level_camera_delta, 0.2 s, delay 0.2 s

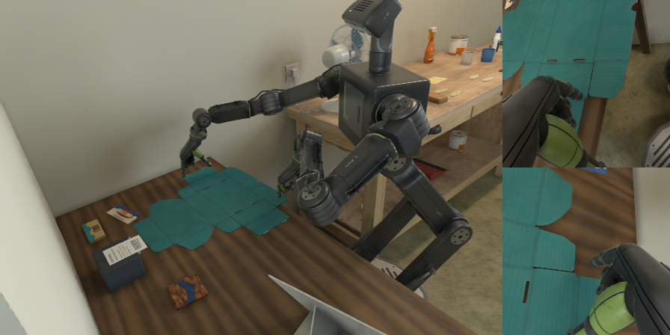R -298 712 1284, 21 98 5, -95 21 -21, 72, tips 15 -12 123, 15 105 124, 6 43 75, -10 40 67, -21 39 61. L 86 711 1056, 22 98 -4, 95 -22 -20, 72, tips 15 12 123, 15 -106 124, 6 -44 74, -10 -40 66, -21 -39 60. Base. Camera 778, -5 49 87, 100 10 0

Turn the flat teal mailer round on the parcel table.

R500508500500500500492t500505502i500493502m500500500r500501500l500500499 L499508501500500500489t500490503i500510503m500500500r500500500l500500500 B500500500
